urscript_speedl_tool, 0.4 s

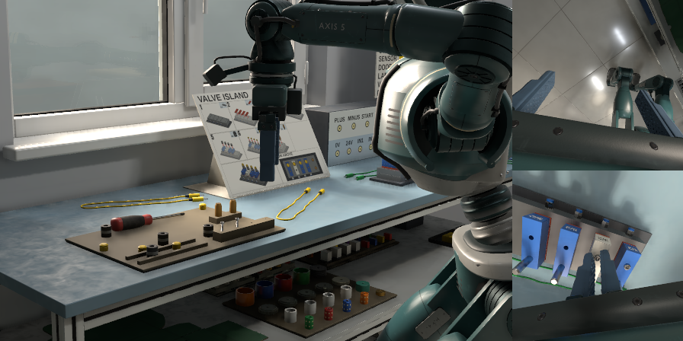R 449 391 2139, 0 100 1, -21 1 -98, 9. L 23 216 1072, 0 100 0, 8 0 100, 110. Base. Camera 475, 0 21 98, 100 -1 0

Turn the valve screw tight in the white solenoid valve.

speedl(in_tool([0.000, 0.000, 0.000, 0.00, -0.01, -2.09]), a=5) # right
rq_move(202) # right
speedl(in_tool([0.000, 0.000, 0.000, 0.00, 0.00, 0.00]), a=5) # left
rq_move(0) # left
set_base([0.000, 0.000, 0.000])
